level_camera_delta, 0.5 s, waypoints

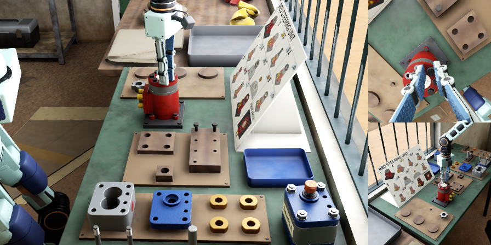R -59 558 1124, 0 100 1, -45 1 -89, 19. Base. Camera 1527, -1 53 85, 100 2 0

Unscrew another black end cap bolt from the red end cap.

R496500497500587501489 B500500500
